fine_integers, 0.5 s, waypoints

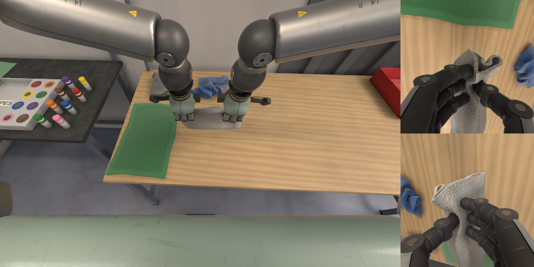R 503 -110 1040, 29 -1 -96, -95 4 -29, 8, tips 0 -19 145, 23 0 145, 0 7 146, -23 3 147. L 507 51 1038, 29 -2 -96, 96 -4 29, 6, tips 0 16 145, 23 -2 145, 0 -7 147, -23 -2 146. Base. Head 0 57. Camera 125 0 1499, 54 0 -84, 0 -100 0
50301,-11007,103971,-20205,21071,-3183,811,0,-1877,14470,2303,20,14525,0,704,14640,-2303,286,14685,50725,5132,103806,21068,20137,2897,574,0,1595,14454,2303,-209,14493,0,-748,14724,-2303,-215,14604,0,0,0,3,9996

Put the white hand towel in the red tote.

50294,-11043,103985,-20185,21075,-3191,21,0,-675,14034,2303,-385,14356,0,39,14433,-2303,-370,14397,50717,5166,103813,21056,20143,2906,42,0,417,13977,2303,41,14395,0,184,14354,-2303,191,14409,-1,1,1,-1,9996
